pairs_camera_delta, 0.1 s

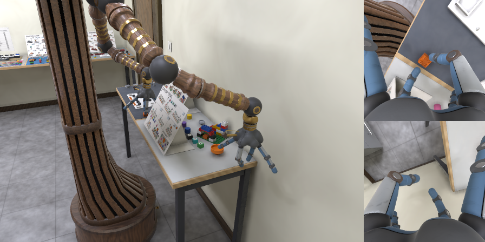R 300 190 1276, 0 89 45, 67 -34 66, 41, tips 0 -30 179, 146 0 158, 0 30 179, -146 0 157. L -268 -77 1968, -11 90 43, -23 -44 87, 40, tips 0 30 179, 146 0 157, 0 -30 178, -146 0 157. Base. Camera 864, 0 -89 -45

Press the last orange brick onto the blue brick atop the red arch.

R: position x=+0 y=+0 z=+0 grip=+1 thumb thumb_x=+0 thumb_y=+0 thumb_z=+0 index index_x=-1 index_y=+0 index_z=+1 middle middle_x=+0 middle_y=+0 middle_z=+0 ring ring_x=+0 ring_y=+0 ring_z=+1 | L: position x=+0 y=+11 z=+7 rotation rx=+0.0 ry=+0.1 rz=-0.1 grip=-4 thumb thumb_x=+0 thumb_y=-3 thumb_z=+0 index index_x=-1 index_y=+0 index_z=+0 middle middle_x=+0 middle_y=+3 middle_z=+0 ring ring_x=+0 ring_y=+0 ring_z=+1 | base forward=+0 left=+0 turn_left=+0.0
